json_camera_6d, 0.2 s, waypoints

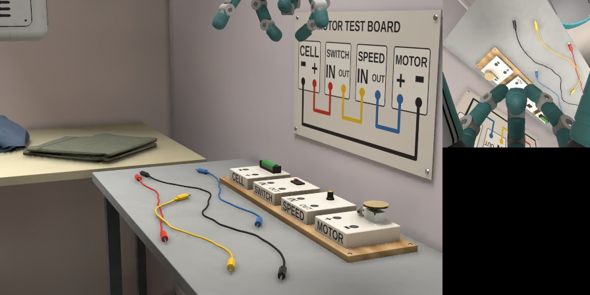R 96 -168 953, 1 98 20, -27 -19 95, 90, tips 0 -119 127, 111 -36 129, 11 15 147, 13 -18 102, -18 -5 147. Base. Camera 383, -1 -98 -20
{"arm": {"position": [0.096, -0.168, 0.953], "rotation": [-0.964, 0.057, -0.260, -0.267, -0.187, 0.946], "gripper": 0.090, "thumb": [0.000, -0.119, 0.127], "index": [0.111, -0.036, 0.129], "middle": [0.011, 0.015, 0.147], "ring": [0.013, -0.018, 0.102], "little": [-0.018, -0.005, 0.147]}, "base": [0.000, 0.000, 0.000]}

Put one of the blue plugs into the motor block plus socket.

{"arm": {"position": [0.097, -0.168, 0.954], "rotation": [-0.964, 0.057, -0.260, -0.266, -0.186, 0.946], "gripper": 0.090, "thumb": [0.000, -0.119, 0.127], "index": [0.112, -0.036, 0.129], "middle": [0.011, 0.015, 0.147], "ring": [0.013, -0.018, 0.096], "little": [-0.018, -0.005, 0.147]}, "base": [0.016, 0.056, 0.020]}
